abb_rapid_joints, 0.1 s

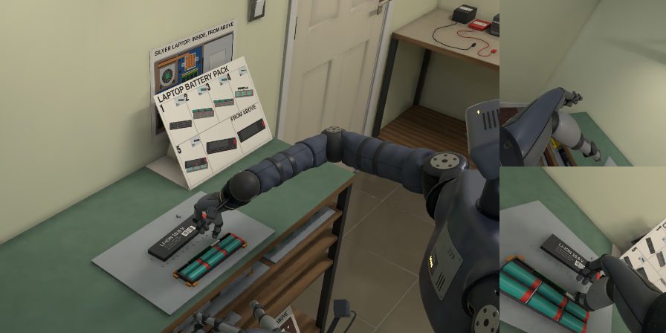R joints 73 48 -79 95 41 -89 80, 609 -317 63, -5 -7 -100, 81 -59 0, 19, tips 15 30 125, 24 64 126, 6 64 126, -10 40 66, -21 39 60. L joints 20 17 9 133 35 -63 70, 549 204 315, 59 -79 -17, -80 -55 -23, 96, tips 15 12 123, 21 -106 124, 4 -106 125, -13 -107 122, -28 -104 102. Torso joints 630. Camera 554 959 1113, -2 -83 -55, -100 -1 7
T_ROB_R: MoveAbsJ [72.9,48.4,-78.5,94.6,41.3,-88.6,80.4], vmax, fine, tool0;
T_ROB_R: g_MoveTo 19.0;
T_ROB_R: Set_thumb [15.0,29.8,124.6];
T_ROB_R: Set_index [24.0,63.9,125.7];
T_ROB_R: Set_middle [6.5,63.8,125.6];
T_ROB_R: Set_ring [-9.8,39.9,65.9];
T_ROB_R: Set_little [-21.1,39.5,59.6];
T_ROB_L: MoveAbsJ [20.1,16.6,9.4,132.8,35.5,-63.3,70.1], vmax, fine, tool0;
T_ROB_L: g_MoveTo 96.0;
T_ROB_L: Set_thumb [15.0,12.0,123.1];
T_ROB_L: Set_index [21.1,-105.6,124.2];
T_ROB_L: Set_middle [4.0,-106.2,125.3];
T_ROB_L: Set_ring [-12.6,-106.9,121.5];
T_ROB_L: Set_little [-28.2,-104.4,102.2];
Set_torso [630.2];

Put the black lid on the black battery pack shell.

T_ROB_R: MoveAbsJ [74.2,47.3,-77.5,86.7,42.9,-82.1,74.7], vmax, fine, tool0;
T_ROB_R: g_MoveTo 58.0;
T_ROB_R: Set_thumb [15.0,7.4,124.6];
T_ROB_R: Set_index [24.0,86.4,125.7];
T_ROB_R: Set_middle [6.5,86.3,125.7];
T_ROB_R: Set_ring [-9.8,39.8,65.8];
T_ROB_R: Set_little [-21.7,39.6,59.2];
T_ROB_L: MoveAbsJ [20.2,16.6,9.4,132.8,35.5,-63.4,70.1], vmax, fine, tool0;
